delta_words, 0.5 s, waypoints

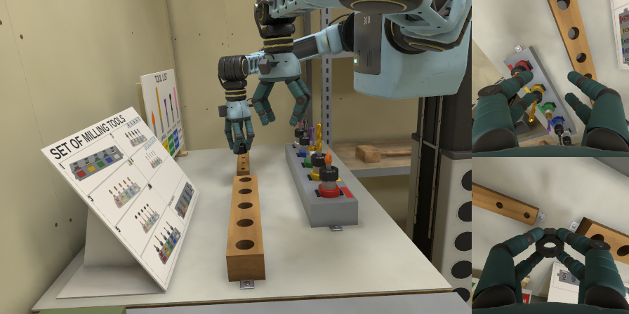R -10 257 954, 0 100 -1, 35 0 -94, 15, tips 20 -16 129, 19 16 130, -19 16 130, -19 -17 130. L 87 140 719, 0 100 0, -88 0 47, 46, tips 18 31 131, 19 -31 131, -19 -31 130, -19 31 131. Base. Camera 376, -3 29 96, 100 9 0

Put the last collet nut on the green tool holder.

R right 63 up 30 near 15 ccw 59 close 15t498525487i500460472m500463474r500540472 L right 0 tipaway 0t500500500i500500500m500500500r500500500 B500500500
